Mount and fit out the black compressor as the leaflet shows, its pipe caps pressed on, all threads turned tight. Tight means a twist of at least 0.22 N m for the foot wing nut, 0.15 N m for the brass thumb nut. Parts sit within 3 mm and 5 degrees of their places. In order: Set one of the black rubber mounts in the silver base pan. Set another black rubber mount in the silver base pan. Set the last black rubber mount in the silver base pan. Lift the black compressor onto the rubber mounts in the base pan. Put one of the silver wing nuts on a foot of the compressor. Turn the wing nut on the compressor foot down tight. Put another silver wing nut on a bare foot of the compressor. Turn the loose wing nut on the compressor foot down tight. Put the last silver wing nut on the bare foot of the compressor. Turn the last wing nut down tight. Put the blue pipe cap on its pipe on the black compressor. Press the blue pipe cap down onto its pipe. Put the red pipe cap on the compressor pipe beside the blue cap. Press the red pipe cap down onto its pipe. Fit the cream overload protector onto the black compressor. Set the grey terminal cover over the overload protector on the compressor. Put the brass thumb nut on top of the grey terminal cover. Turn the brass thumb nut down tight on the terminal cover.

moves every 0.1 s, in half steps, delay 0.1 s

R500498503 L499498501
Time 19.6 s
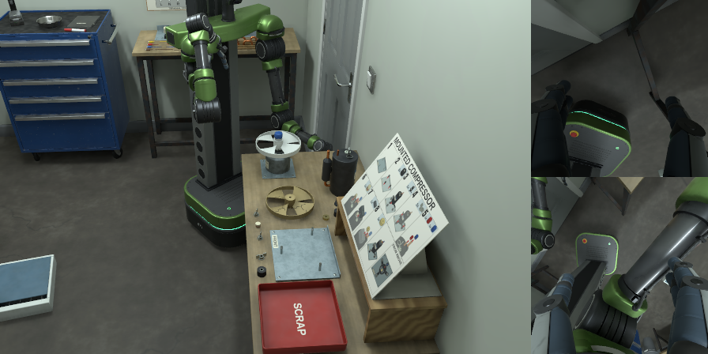C536 R447722745504600497440500420126t500425646i512574647m488574647e444737686 L566879735501600497457498410126t500575645i512426647m488426647e525825825

R500496503 L500496503
R500488503e504492501 L501488501e501488499
R500478503e503480500 L501476501e501476499
R499464504e503468500 L500462500e501462499
R499452504e503456500 L499452501e501454499
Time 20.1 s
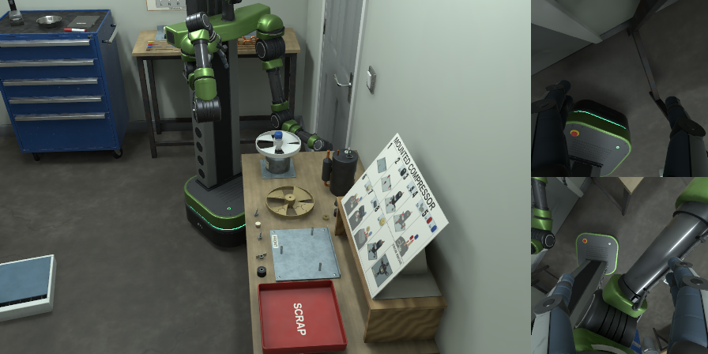C536 R447719745504600497440500420126t500425646i512574647m488574647e444734686 L566877735501600497457498410126t500575645i512426647m488426647e525822825

R499440504e503444500 L499440501e501448499
R500436503e504440501 L499436501e501446499
R500436503e504442501 L501436501e501446499
R500444503e504450501 L501444501e501446499
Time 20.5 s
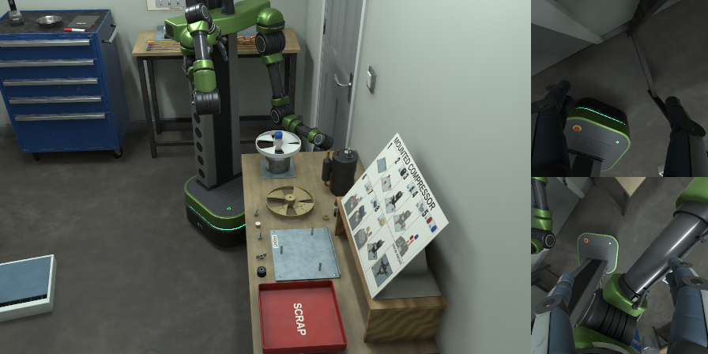C536 R447710745504600497440500420126t500425646i512574647m488574647e444723686 L566867735501600497457498410126t500575645i512426647m488426647e525813825

R499444501e503448500 L501444501e501446499
R500448503e503452500 L499448501e501446499
R500446503e503450500 L499446501e501446499
R499448504e504452501 L499448501e501446499
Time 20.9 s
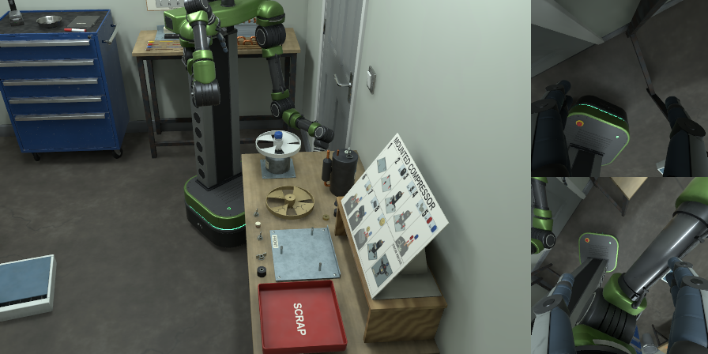C536 R447700745504600497440500420126t500425646i512574647m488574647e444714686 L566858735501600497457498410126t500575645i512426647m488426647e525804825

R500446503e504450501 L500446503e501446499
R500446503e504450501 L500444503e501446499
R500448503e504452501 L500446503e501446499
R499448504e503452500 L500446500e501446499
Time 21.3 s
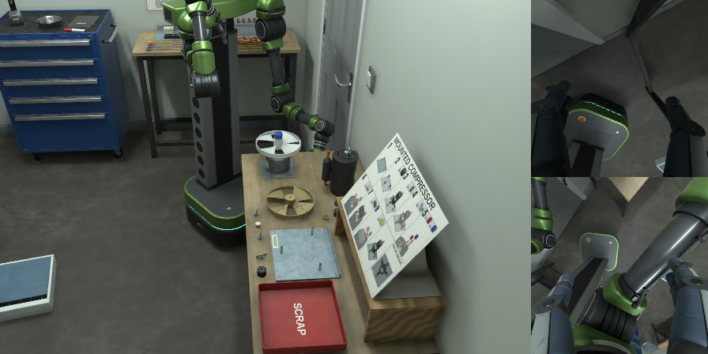C536 R447691745504600497440500420126t500425646i512574647m488574647e444705686 L566849735501600497457498410126t500575645i512426647m488426647e525795825

R499448504e503452500 L500448500e501446499
R500446503e503450500 L500446500e501446499
R500444503e504450501 L499446501e501446499
R500446503e504450501 L500446503e501446499
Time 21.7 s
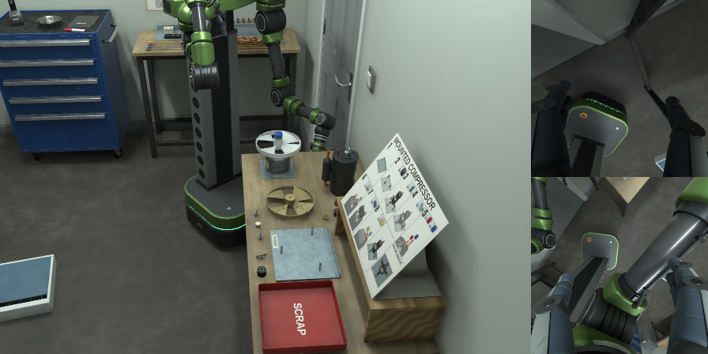C536 R447684745504600497440500420126t500425646i512574647m488574647e444699686 L566841735501600497457498410126t500575645i512426647m488426647e525788825

R499446504e504450501 L500446503e501446499
R499446504e503450500 L500446503e501446499
R499448504e503452500 L499448501e501446499
R500454503e504458501 L499454501e501446499
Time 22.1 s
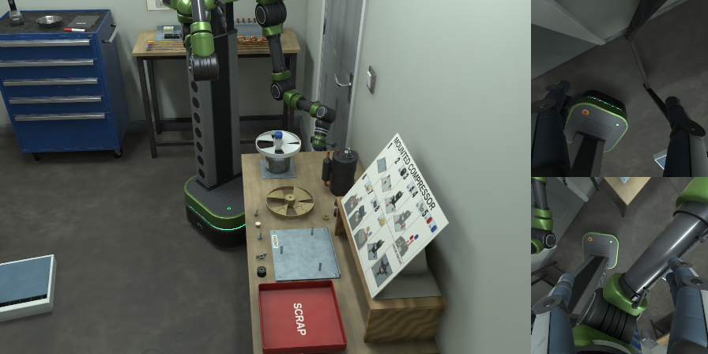C536 R447675745504600497440500420126t500425646i512574647m488574647e444690686 L566832735501600497457498410126t500575645i512426647m488426647e525779825

R500464503e504470501 L499464501e501452499
R500478503 L500478503e501466499
hold
hold
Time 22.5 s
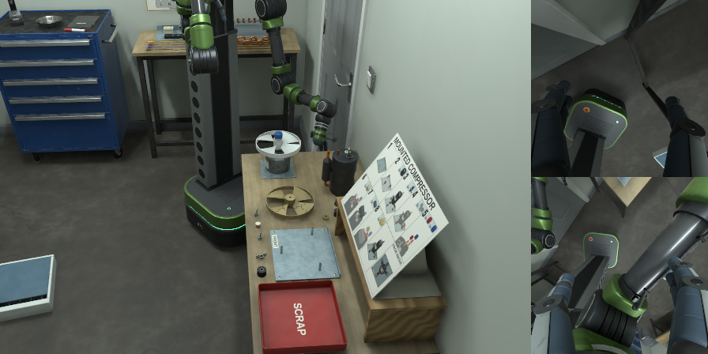C536 R447668745504600497440500420126t500425646i512574647m488574647e444683686 L566825735501600497457498410126t500575645i512426647m488426647e525771825

hold
L500496500
R499492504 L500490500
R499482504e503486500 L499482501e503486497
R500470503e503474500 L500470503e501472499
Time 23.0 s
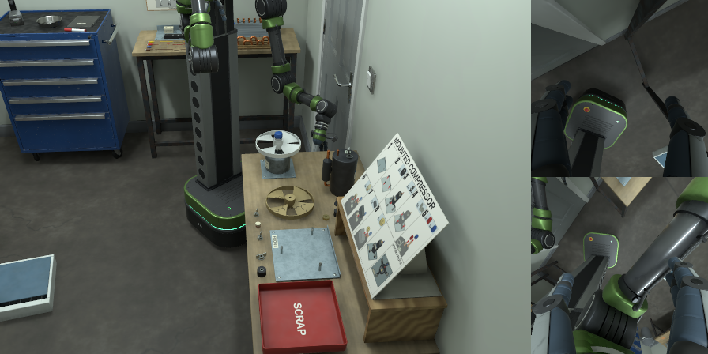C536 R447667745504600497440500420126t500425646i512574647m488574647e444682686 L566825735501600497457498410126t500575645i512426647m488426647e525770825

R500456503e504462501 L500458503e501456499
R499446504e504452501 L500446503e501448499
R499436504e504440501 L500436503e503444497
R499432504e504438501 L500432503e503444497
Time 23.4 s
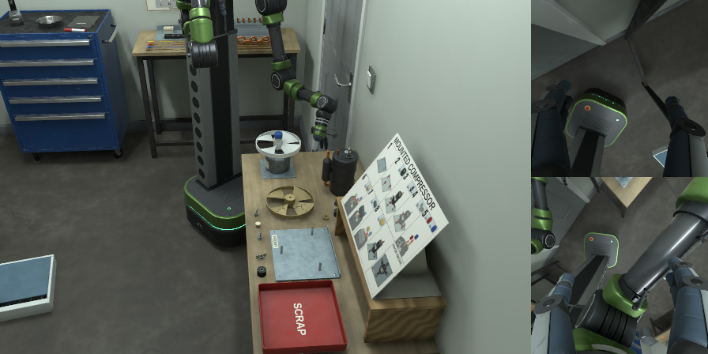C536 R447660745504600497440500420126t500425646i512574647m488574647e444674686 L566818735501600497457498410126t500575645i512426647m488426647e525763825

R500438503e504442501 L500436503e503444497
R500442503e504448501 L499442501e503444497
R500446503e504450501 L500444500e503444497
R500444503e504448501 L500444500e503446497
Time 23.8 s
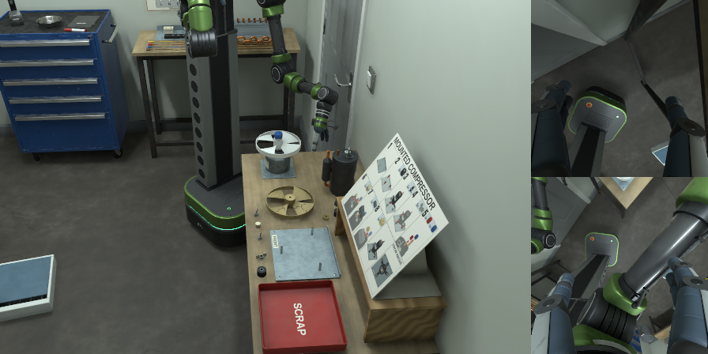C536 R447650745504600497440500420126t500425646i512574647m488574647e444664686 L566807735501600497457498410126t500575645i512426647m488426647e525753825

R499446504e504452501 L500446503e501448499
R499448504e504452501 L500448503e501448499
R499448504e504452501 L500448503e501448499
R499450504e504454501 L500448503e503448497
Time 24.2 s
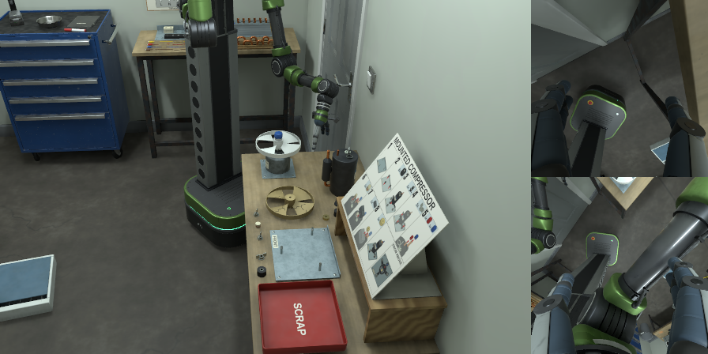C536 R447641745504600497440500420126t500425646i512574647m488574647e444655686 L566798735501600497457498410126t500575645i512426647m488426647e525745825

R500450503e504456501 L499450501e501448499
R500450503e504454501 L499448501e501448499
R500448503e504452501 L499448501e501448499
R499448504e504452501 L500446503e501448499
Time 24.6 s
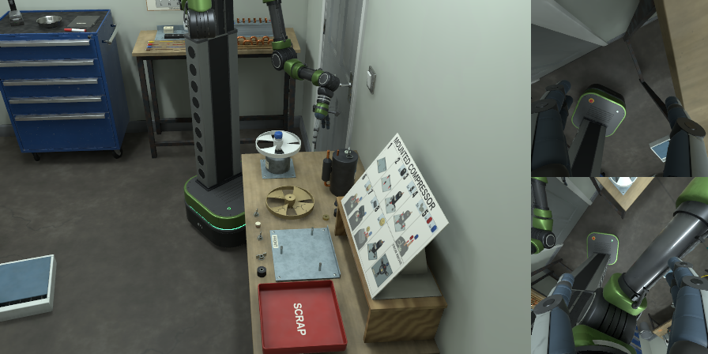C536 R447632745504600497440500420126t500425646i512574647m488574647e444646686 L566790735501600497457498410126t500575645i512426647m488426647e525736825

R499448504e504452501 L500448503e501448499
R499448504e504452501 L500448503e501448499
R499448504e504452501 L500448503e503448497
R499448504e504454501 L500450503e503448497
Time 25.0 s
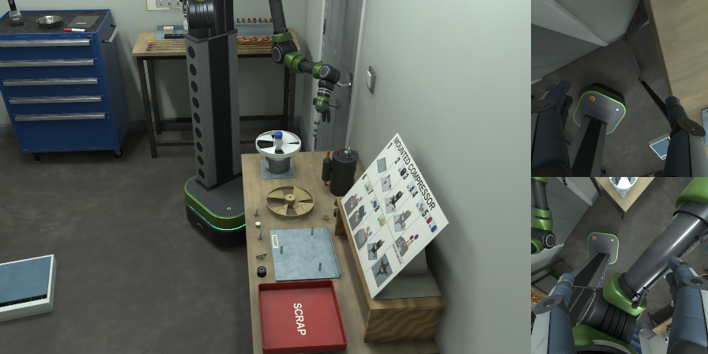C536 R447624745504600497440500420126t500425646i512574647m488574647e444638686 L566781735501600497457498410126t500575645i512426647m488426647e525727825

R500450503e504454501 L500450503e503448497
R500456503e504460501 L500456503e501448499
R500466503e506470503 L500464503e501452499
R499478504 L499478501e501466499
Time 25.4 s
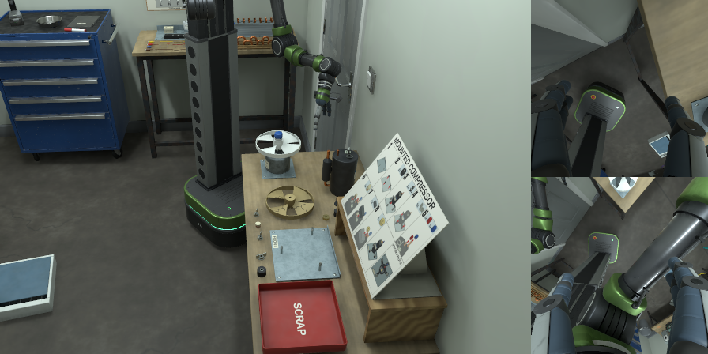C536 R447616745504600497440500420126t500425646i512574647m488574647e444632686 L566774735501600497457498410126t500575645i512426647m488426647e525721825

hold
hold
hold
R496500504506500503500t500504500i500496500m500496500
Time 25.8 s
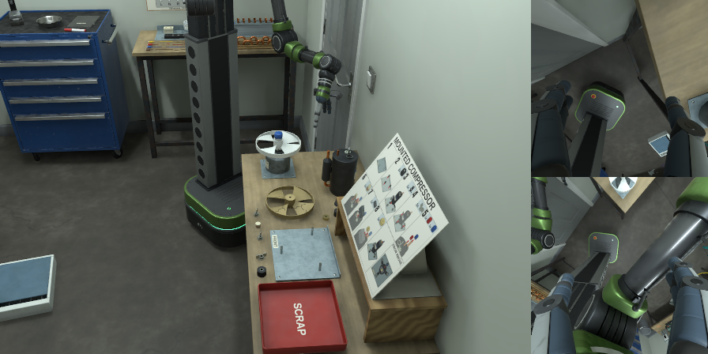C536 R447614745504600497440500420126t500425646i512574647m488574647e444629686 L566772735501600497457498410126t500575645i512426647m488426647e525717825

R492504503514500508500t500512500i500488500m500488500 L500496503
R483510503526498513500
R479512502533498517500t500511499i500490499m500490499
R479512502533498517500t500511499i500489499m500489499
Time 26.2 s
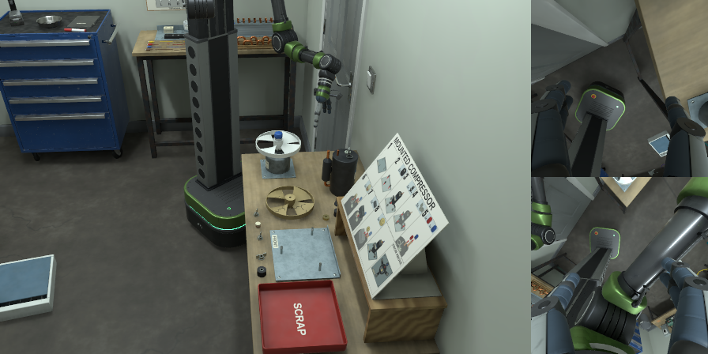C536 R445615745499600507440505420108t500436646i512562647m488562647e443636686 L566771735501600497457498410126t500575645i512426647m488426647e525717825

R482510502530498514500t500511500i500489500m500489500
R483508503525498512500t500512500i500488500m500488500
R482506505525498512500t500513500i500487500m500487500
R480504504529498513500t500512500i500488500m500488500
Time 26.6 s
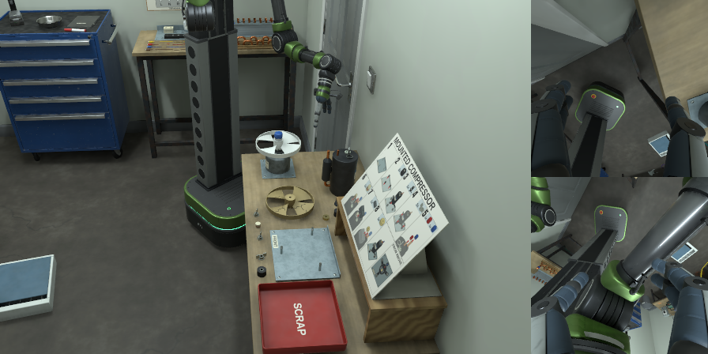C536 R442617746491597524440514421080t500451645i512548647m488548647e442646688 L566771735501600497457498410126t500575645i512426647m488426647e525717825

R477504504535498516500t500512500i500488500m500488500
R476504502540496518500t500512500i500488500m500488500
R475504501540496518500t500504500i500497500m500497500
R473502500540494518500t500515497i500488498m500488498
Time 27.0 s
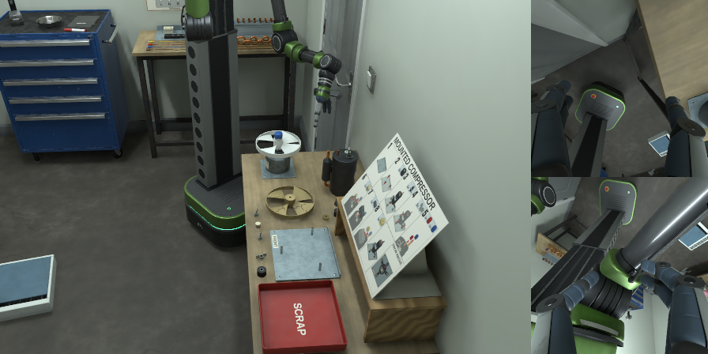C536 R438618746482588543440525424051t500466646i512534647m488534647e440658690 L566771735501600497457498410126t500575645i512426647m488426647e525717825

R474498498540496518500t500502500i500498500m500498500
R479496499536496514500t500514497i500489498m500489498
R482496499532496513500t500497501i500500501m500500501
R484496499526496510500
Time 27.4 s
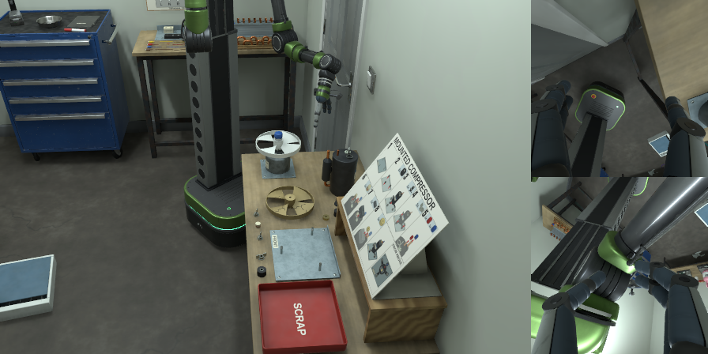C536 R434618746474574561439536430033t500476644i512526645m488526645e438669695 L566771735501600497457498410126t500575645i512426647m488426647e525717825

R484496499526496510500
R483494498530496512500
R481494494534494513500
R480494492532494513500
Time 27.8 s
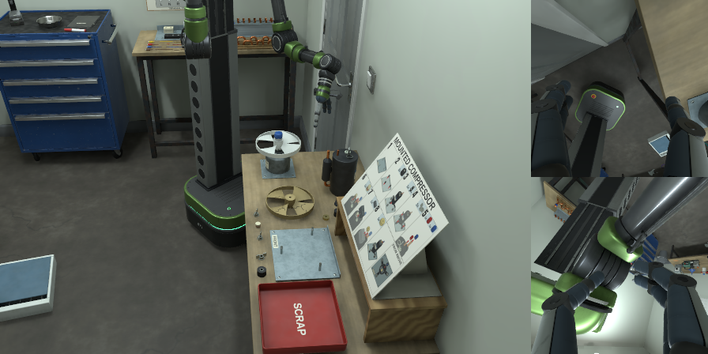C536 R431617745468561572438544435041t500470645i512528647m488528647e437677699 L566771735501600497457498410126t500575645i512426647m488426647e525717825

R483494492529494510500
R484494494526496510500
R486494492526496510500
R483492489529494510500
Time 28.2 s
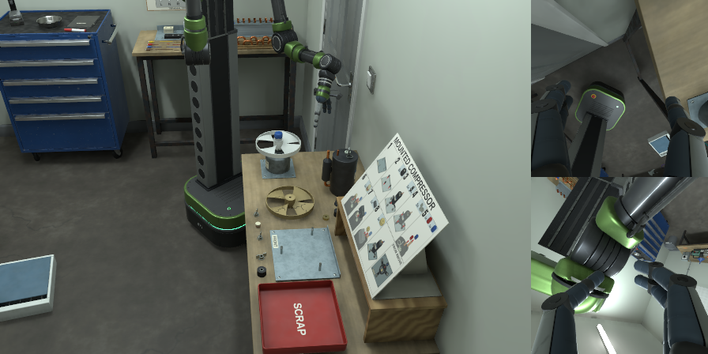C536 R428615743462546581437551442041t500470645i512528647m488528647e435684704 L566771735501600497457498410126t500575645i512426647m488426647e525717825

R481490485533492511500
R482492484533492511500
R484492485529494510500
R485494486526494507500
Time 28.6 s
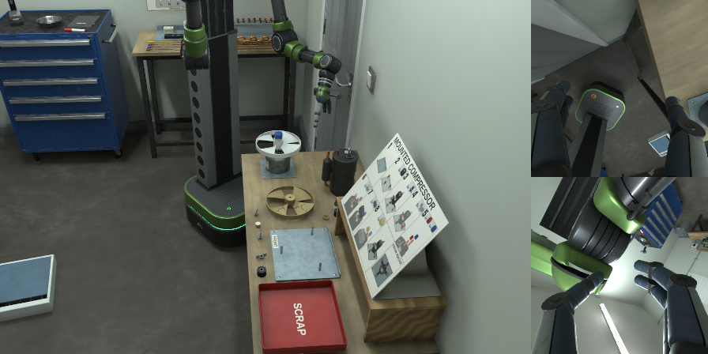C536 R425614740456527586435557449041t500470645i512528647m488528647e434691709 L566771735501600497457498410126t500575645i512426647m488426647e525717825

R485494486526496507500
R485494481530494509500
R482492475534492510500
R479492467540490513500
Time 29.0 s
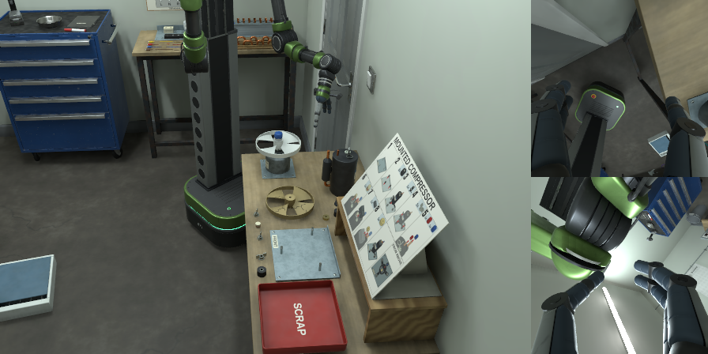C536 R422613737453511588434562457041t500470645i512528647m488528647e432697715 L566771735501600497457498410126t500575645i512426647m488426647e525717825

R479494461543488512500
R479496458543488512500
R479498458543488510500
R478500456543488510500
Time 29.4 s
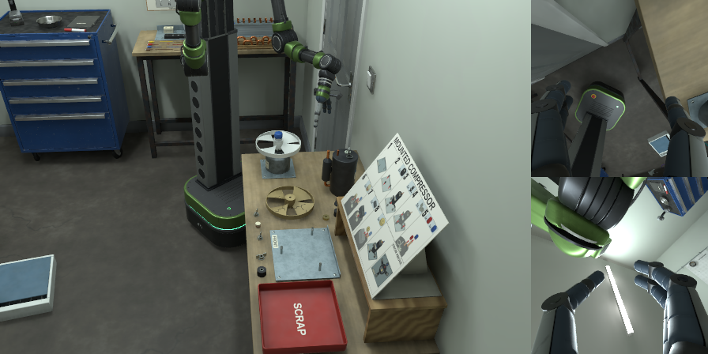C536 R418611730448486584432566468041t500470645i512528647m488528647e430704724 L566771735501600497457498410126t500575645i512426647m488426647e525717825

R478504450546488510500
R480506446546486510500
R478510441546486510500
R479514440546484507500
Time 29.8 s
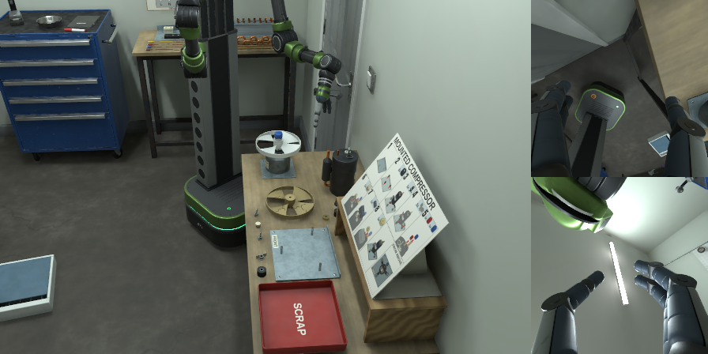C536 R414611720443462573430569482041t500470645i512528647m488528647e428711734 L566771735501600497457498410126t500575645i512426647m488426647e525717825

R478518439546484507500
R479522437547484505500
R481524436546484507500
R481530436545486504500
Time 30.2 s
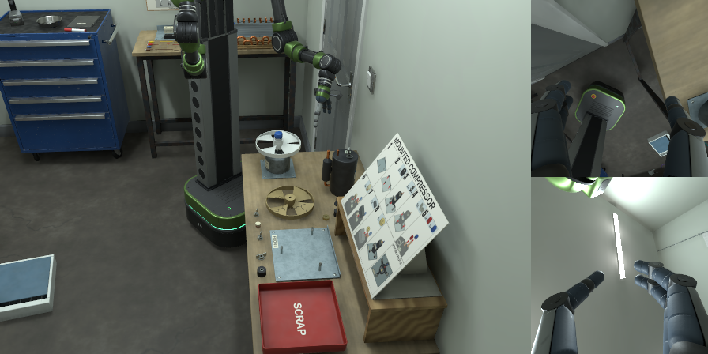C536 R410614709439443555429570494041t500470645i512528647m488528647e427715744 L566771735501600497457498410126t500575645i512426647m488426647e525717825

R482532437541486503500
R487524455530490500500
R493512478516494501500
hold
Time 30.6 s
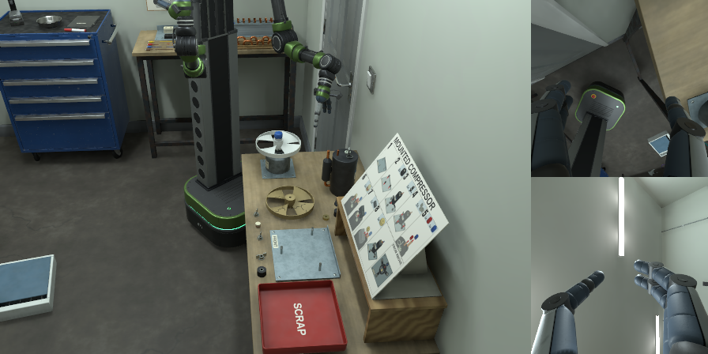C536 R407619698437432537428569505041t500470645i512528647m488528647e426718750 L566771735501600497457498410126t500575645i512426647m488426647e525717825

hold
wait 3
R499498507
R499496510
hold
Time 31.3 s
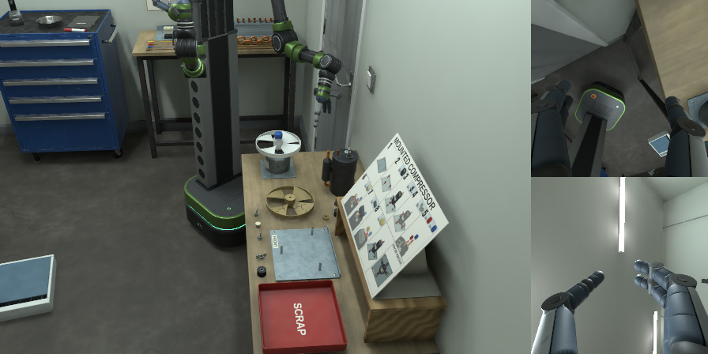C536 R407619698437431536428569505041t500470645i512528647m488528647e426718751 L566771735501600497457498410126t500575645i512426647m488426647e525717825

hold
hold
R494514480514494499500
R488530457530490500500
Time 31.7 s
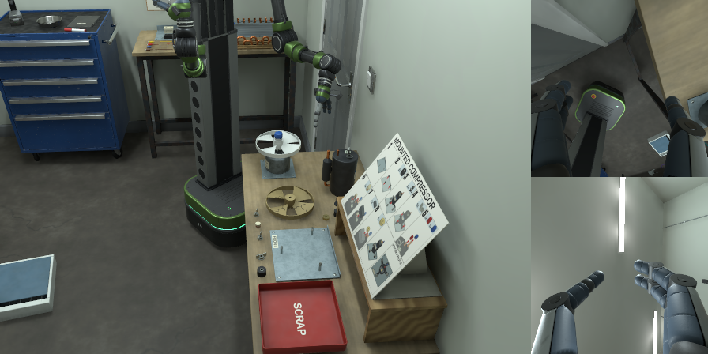C536 R407619699437431535428569505041t500470645i512528647m488528647e426718751 L566771735501600497457498410126t500575645i512426647m488426647e525717825

R483546438541486500500
R482552437541484500500
R484550447537486499500
R487544455531488499500
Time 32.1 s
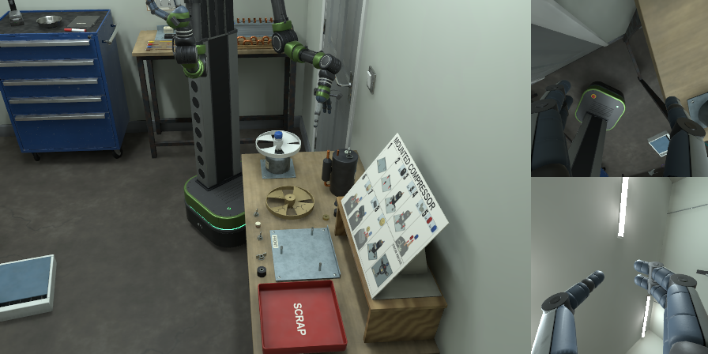C536 R405626688435426515427567514041t500470645i512528647m488528647e425720759 L566771735501600497457498410126t500575645i512426647m488426647e525717825

R489538462527490498500
R490540464527490498500
R489548459531490496500
R488562451537488496500
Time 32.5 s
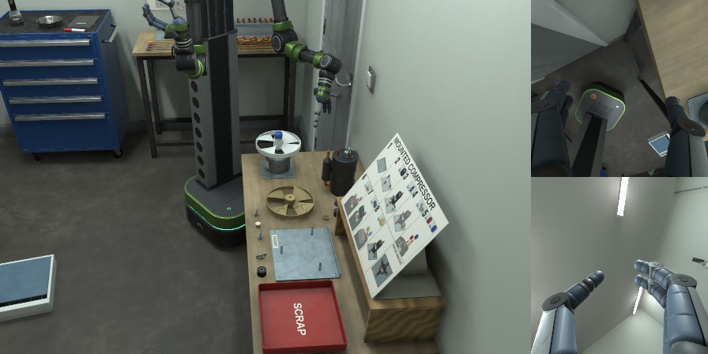C536 R403633680433426498427565521041t500470645i512528647m488528647e425721765 L566771735501600497457498410126t500575645i512426647m488426647e525717825

R485576445541486494500
R484586441545484493500
R485594443546484491500
R485598445546484491500
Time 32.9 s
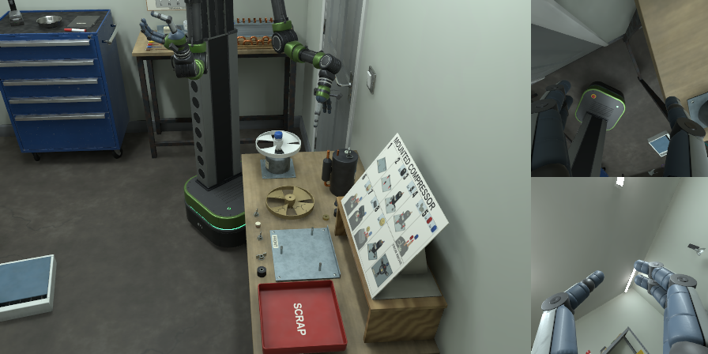C536 R400646670432431476427562530041t500470645i512528647m488528647e424722772 L566771735501600497457498410126t500575645i512426647m488426647e525717825

R485602451546484488500
R485604454545486487500
R487608458545486487500
R490610464543486486500
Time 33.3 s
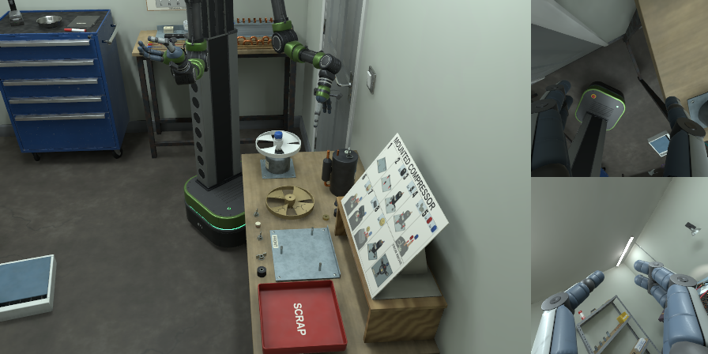C536 R398664660431445453428557540041t500470645i512528647m488528647e424722779 L566771735501600497457498410126t500575645i512426647m488426647e525717825

R490612469543488486500
R492612473543488486500
R491612478542490484500
R492614482543490483500
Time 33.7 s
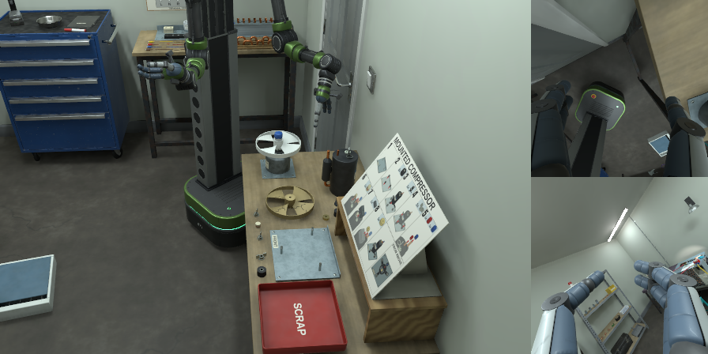C536 R396684654431465437429552548041t500470645i512528647m488528647e425722785 L566771735501600497457498410126t500575645i512426647m488426647e525717825

R494616486543490480500
R494620489545490481500
R495622493543492480500
R496620499543494480500
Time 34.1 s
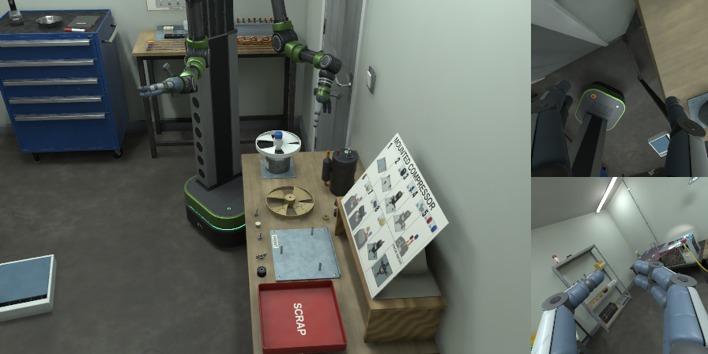C536 R395705651432490427432546557041t500470645i512528647m488528647e425722788 L566771735501600497457498410126t500575645i512426647m488426647e525717825

R497600503536494482500
R497582506531496485500
R497568506525496488500
R497566506525496488500
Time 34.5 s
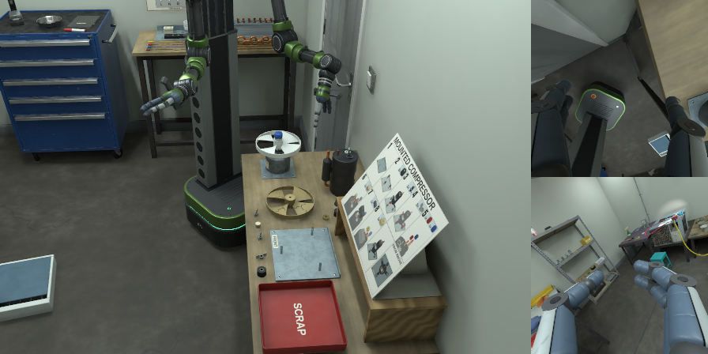C536 R395722651435512425435541564041t500470645i512528647m488528647e425721790 L566771735501600497457498410126t500575645i512426647m488426647e525717825

R498576509529498486500
R499586513533498482500
R498582514532500483500
R499570513529502483500
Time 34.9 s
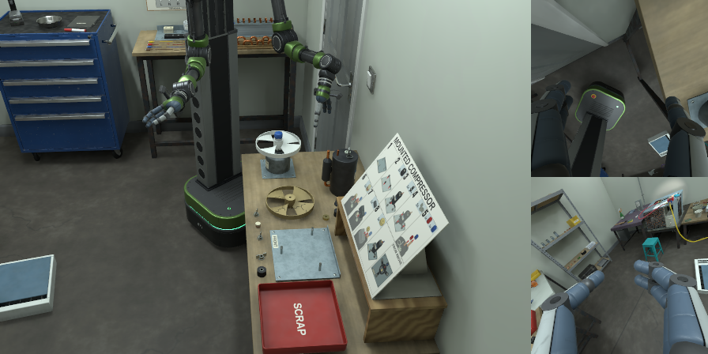C536 R395736652438530428437535569041t500470645i512528647m488528647e425721791 L566771735501600497457498410126t500575645i512426647m488426647e525717825

R499558513526502486500
R499556513525502488500
R499564516528502485500
R499574518533502482500
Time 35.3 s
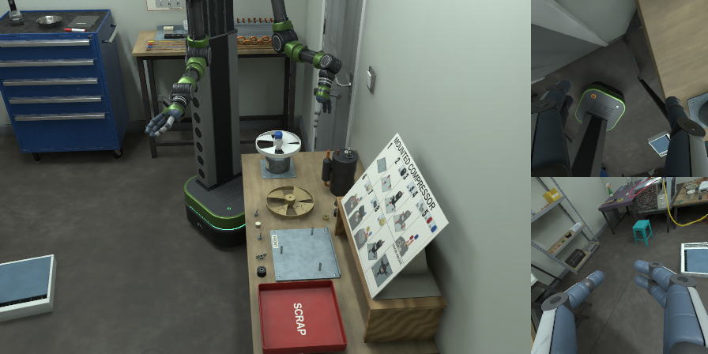C536 R395747654440546434440529575041t500470645i512528647m488528647e425721790 L566771735501600497457498410126t500575645i512426647m488426647e525717825

R499578521539504479500
R500578524543506477500
R499570521543508477500
R498564520543510477500
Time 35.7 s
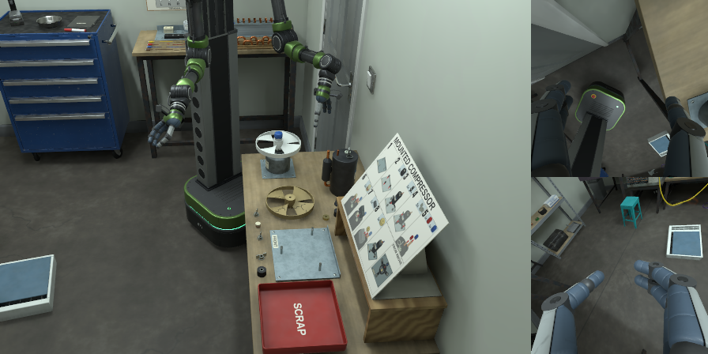C536 R395761658446566448445518581041t500470645i512528647m488528647e425722786 L566771735501600497457498410126t500575645i512426647m488426647e525717825

R495550514543514477500
R492534509539514479500
R492518503532514483500
R493506502522510488500
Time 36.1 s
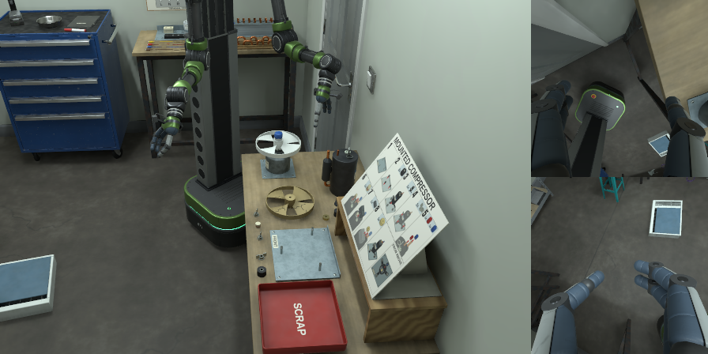C536 R395770660453583470453505588041t500470645i512528647m488528647e424722777 L566771735501600497457498410126t500575645i512426647m488426647e525717825

hold
R499498501506502497500
R500498503
hold
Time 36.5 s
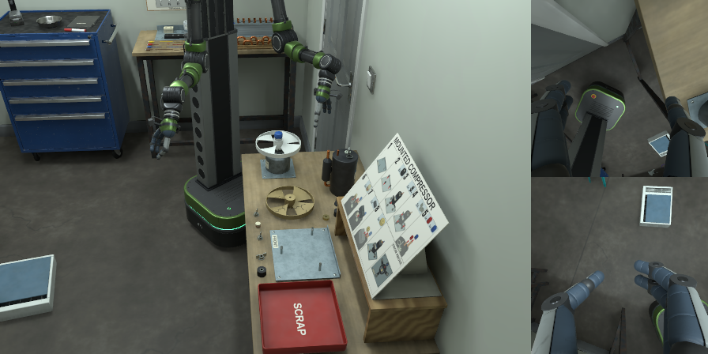C536 R394771660455587478456500590041t500470645i512528647m488528647e424722774 L566771735501600497457498410126t500575645i512426647m488426647e525717825

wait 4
R500498500
hold
R500500500
hold
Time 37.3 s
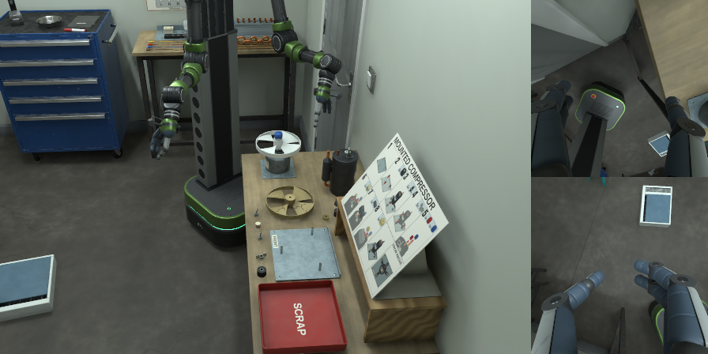C536 R394771660455587478456500590041t500470645i512528647m488528647e424722774 L566771735501600497457498410126t500575645i512426647m488426647e525717825

hold
hold
L490486502497502494500t500496500i500504500m500504500
L479472502494506489500t500495500i500505500m500505500
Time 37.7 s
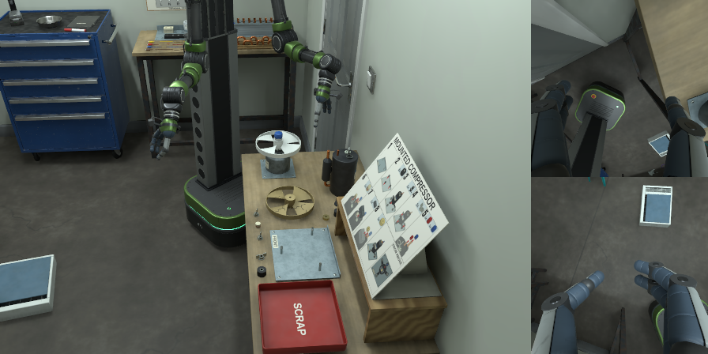C536 R394771660455587478456500590041t500470645i512528647m488528647e424722773 L566771735502600497457498410126t500574646i512427647m488427647e525717825

L460452502491510481500t500495500i500505500m500505500
L448438501486514474500t500491503i500506502m500506502
L438424500483516468500t500499500i500501500m500501500
L435418500482518467500
